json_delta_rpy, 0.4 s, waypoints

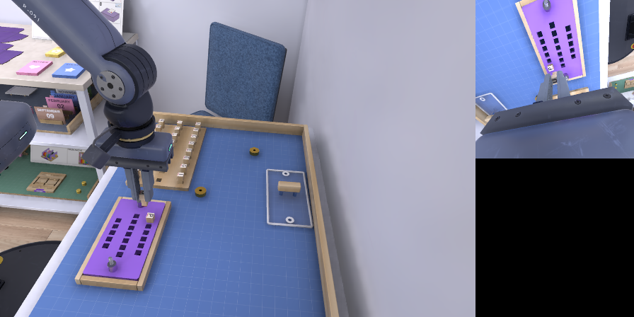R 503 -77 100, -1 0 -100, -100 0 1, 12. Base. Camera 689 -509 518, -4 80 -60, 100 8 5

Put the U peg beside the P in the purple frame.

{"arm": {"position": {"x": 9.0, "y": -21.7, "z": -16.5}, "rotation": {"roll": -0.2, "pitch": -0.2, "yaw": 0.4}, "grip": 0.00}, "base": {"forward": 0.2, "left": 0.2, "turn_left": 0.0}}
